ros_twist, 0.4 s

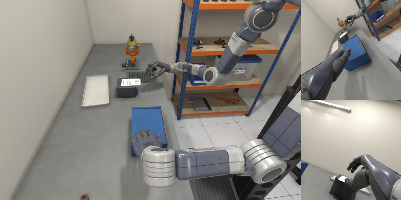R 517 -358 120, 73 50 -46, 50 5 86, 24, tips 15 28 125, 24 66 125, 6 67 126, -10 40 66, -22 39 59. L 499 188 95, 4 -13 -99, -25 96 -14, 30, tips 55 -104 74, 26 -143 97, 4 -153 102, -17 -145 97, -40 -123 85. Base. Camera 494 525 616, 2 -79 -61, -100 -3 1

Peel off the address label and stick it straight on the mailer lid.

right_twist: {linear: {x: 0.040, y: 0.004, z: -0.071}, angular: {x: 0.00, y: 0.00, z: 0.00}}
right_gripper: {position: 0.024}
right_thumb: {thumb_x: 0.000, thumb_y: 0.000, thumb_z: 0.000}
right_index: {index_x: 0.000, index_y: 0.000, index_z: 0.000}
right_middle: {middle_x: 0.000, middle_y: 0.000, middle_z: 0.000}
right_ring: {ring_x: 0.000, ring_y: 0.000, ring_z: 0.000}
right_little: {little_x: 0.000, little_y: 0.000, little_z: 0.000}
left_twist: {linear: {x: 0.000, y: 0.001, z: -0.001}, angular: {x: 0.00, y: 0.01, z: 0.00}}
left_gripper: {position: 0.029}
left_thumb: {thumb_x: 0.000, thumb_y: 0.000, thumb_z: 0.000}
left_index: {index_x: 0.000, index_y: 0.000, index_z: 0.000}
left_middle: {middle_x: 0.000, middle_y: 0.000, middle_z: 0.000}
left_ring: {ring_x: 0.000, ring_y: 0.000, ring_z: 0.000}
left_little: {little_x: 0.000, little_y: 0.000, little_z: 0.000}
cmd_vel: {linear: {x: 0.000, y: 0.000}, angular: {z: 0.000}}
